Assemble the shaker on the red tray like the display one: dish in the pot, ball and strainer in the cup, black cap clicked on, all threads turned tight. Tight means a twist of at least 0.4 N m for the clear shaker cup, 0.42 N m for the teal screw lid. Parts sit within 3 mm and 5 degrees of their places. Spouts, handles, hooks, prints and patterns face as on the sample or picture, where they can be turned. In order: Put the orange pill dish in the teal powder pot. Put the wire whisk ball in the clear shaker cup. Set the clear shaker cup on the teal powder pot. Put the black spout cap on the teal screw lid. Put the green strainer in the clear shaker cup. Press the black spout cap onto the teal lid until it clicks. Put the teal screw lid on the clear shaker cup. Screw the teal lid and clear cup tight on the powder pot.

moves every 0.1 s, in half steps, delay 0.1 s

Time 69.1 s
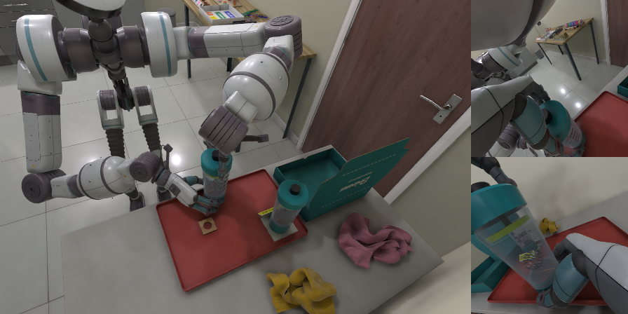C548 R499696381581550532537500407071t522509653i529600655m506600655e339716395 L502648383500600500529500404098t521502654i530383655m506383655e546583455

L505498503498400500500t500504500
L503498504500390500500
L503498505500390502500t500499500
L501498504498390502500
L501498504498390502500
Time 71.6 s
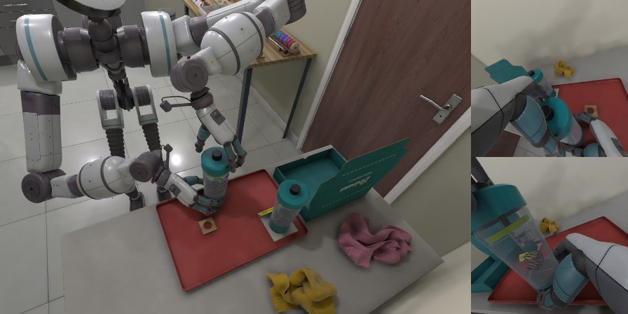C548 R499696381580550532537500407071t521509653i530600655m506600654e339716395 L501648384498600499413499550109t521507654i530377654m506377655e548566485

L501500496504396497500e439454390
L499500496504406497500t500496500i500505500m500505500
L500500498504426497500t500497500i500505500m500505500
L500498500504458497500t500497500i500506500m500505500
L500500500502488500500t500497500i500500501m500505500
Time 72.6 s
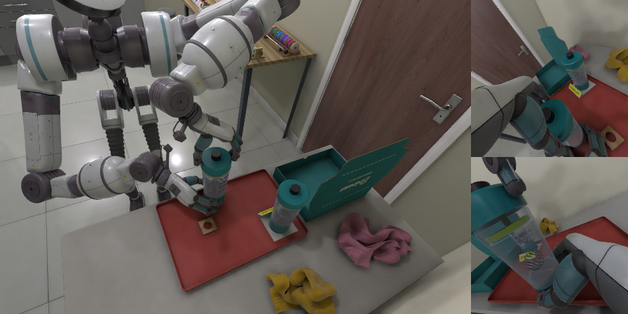C548 R499696381580550532537500407071t521509653i530600655m506600654e339716395 L501648383500600500404500471093t522501654i530386655m506389655e535556462

L500500502500554500500t500479501i499514501m500508499
L501500504500580500500i499515500m500509499
L499500504498598502500e553542595
L499500504498604502500t500480500m501508499
L501500506498600500500
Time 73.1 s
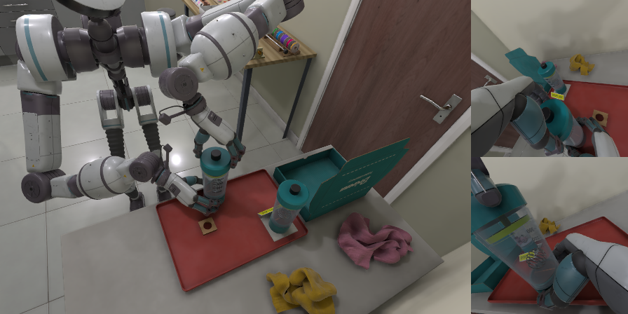C548 R499696381581550532537500407071t521509653i530600655m506600654e339716395 L501648383500600501405500531090t522498654i530387655m505390654e543560474

L501500504498596502500
L501500504498594502500e552592610
L501500504499592504500
L503500504499590504500e528576588
L503500504501586504500
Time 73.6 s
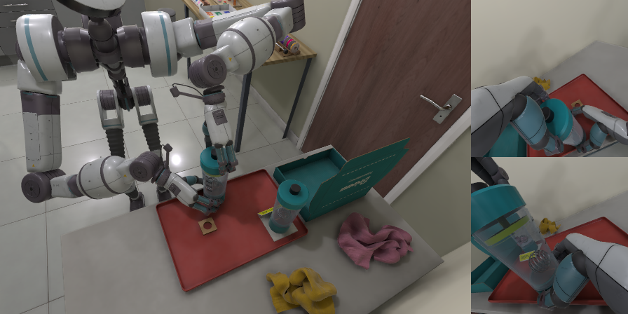C548 R499695381581550532537499407071t521508653i530600655m506600654e339716395 L501648384501600500459500591090t522498654i530386654m505389654e555579500

L501498504501582504500
L500498502501578504500
L502498502503576504500
L502498500502574502500e505522495
L502498500502574502500
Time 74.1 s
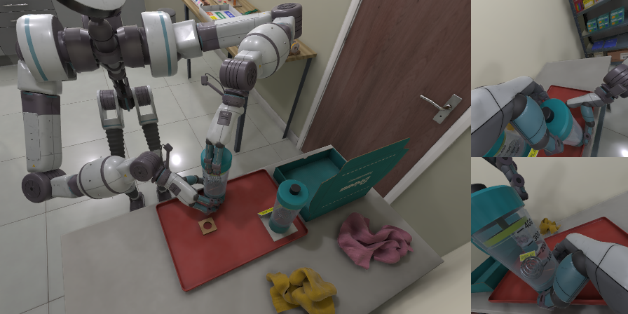C548 R499695382581550532537499407071t521508653i530599655m507600654e339716395 L502648384501600499527501596090t522498654i530386654m505389654e559591512

L502498500504574501500
L502498500504576501500
L502498500504578501500
Rt504539494 L502498500504584501500
L502498498504592499500
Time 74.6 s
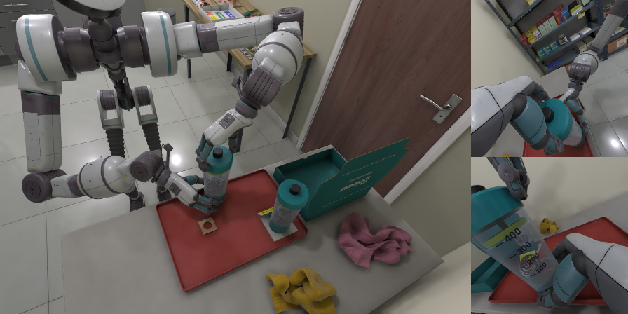C548 R499695381581550531537499407071t521508653i530599655m507600654e340716395 L502649384500600498581501558090t521498654i530386654m505389654e559593505

L501500496504598499500e490484396
L501500494504606497500
L501500496502612498500
L499500496502614498500
L499500496504614497500
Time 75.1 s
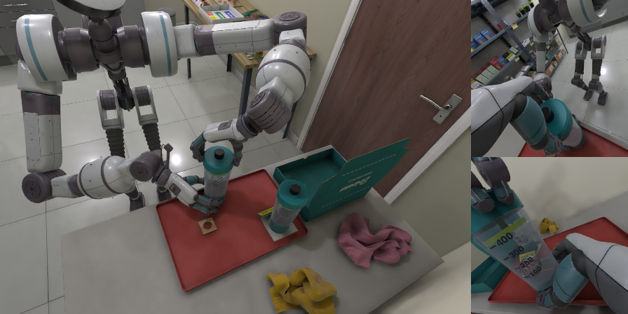C548 R499695381581550531537499407071t522508653i530599655m507600654e340716395 L503649384499600498596501471090t521498654i530387654m505389654e556589481

L499500494503614495500e457466394
L497500496501608496500
L498500498501592496500
L500500500501570496500
L500498500502538498500
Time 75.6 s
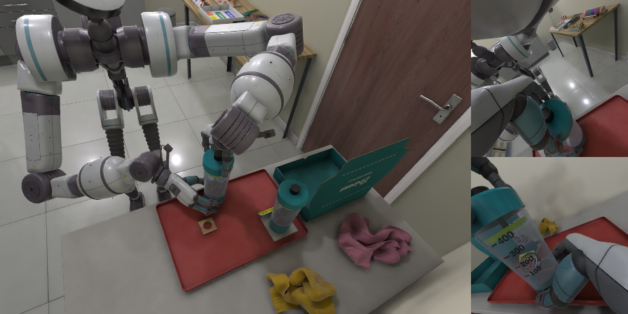C548 R499696381581550531537500407071t523509653i530600655m506600654e340716395 L502649383499600499537500407090t521498654i530387655m505390654e548583458

hold
hold
hold
hold
hold
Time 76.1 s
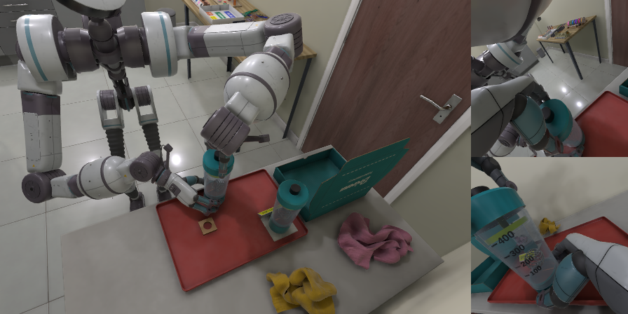C548 R499696381580550532537500407071t523509653i530600655m506600654e340716395 L502649383500600500527500404090t521499654i530387655m505390654e546582455

hold
hold
L502496500500504500500t500487501i500509501m501505500
L502496500500508500500t500497500i500502500m500501500
Rt500539494m500489498 L500498500500508500500t500501500i500499500m500499500
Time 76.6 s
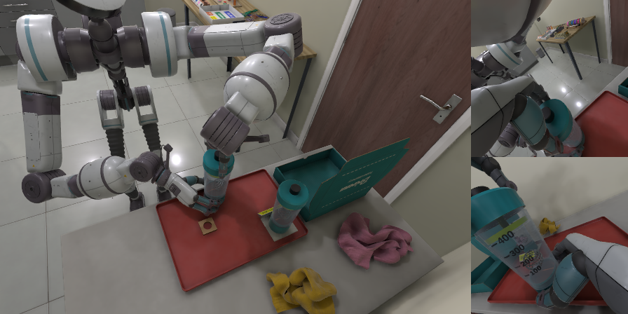C548 R499696381580550532537500407071t523509653i530600655m506600654e340716395 L502649383500600500525500403090t521499654i530387655m506389654e546582455

L498498500500508500500
L500498500500508498500t500501500i500499500m500499500
Li500499500m500499500
L500500500502480500500t500503500i500496500m500496500
L500500502500450500500t500507500i500493500m500489500
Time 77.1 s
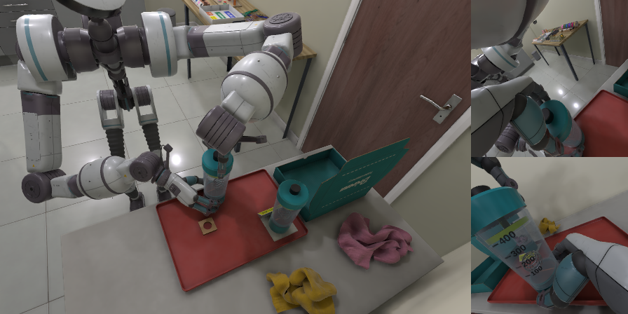C548 R499696381580550532537500407071t522509653i530600655m506600654e340716395 L502648383500600500521500402095t521501653i530385655m505387654e546582455

L503500504500420500500i500493500m501488500
L505500503500400500500t500503500m501493500
L503500504500390502500t500499500m500499500e537520582
L501498504498390502500m500502500
L501500506498390502500
